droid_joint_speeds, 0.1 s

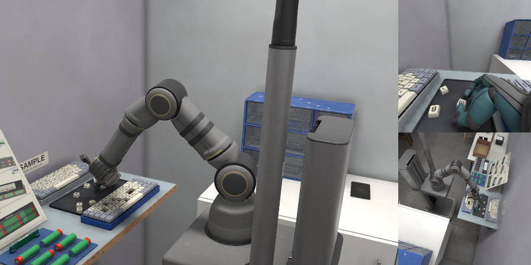R joints -13 38 -11 108 101 -44 12, 553 -111 14, 66 -18 -73, -27 -96 0, 10, tips 14 23 91, 14 56 91, 5 36 62. Torso joints 573. Base. Camera -237 980 635, 36 -88 -31, -92 -39 4

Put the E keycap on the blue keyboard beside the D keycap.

[0.00, 0.03, 0.00, -0.01, -0.02, 0.01, 0.03, 0.96, 0.000, 0.010, 0.000, 0.000, -0.015, 0.000, 0.000, 0.000, 0.000, 0.000, 0.000, 0.000, 0.00]
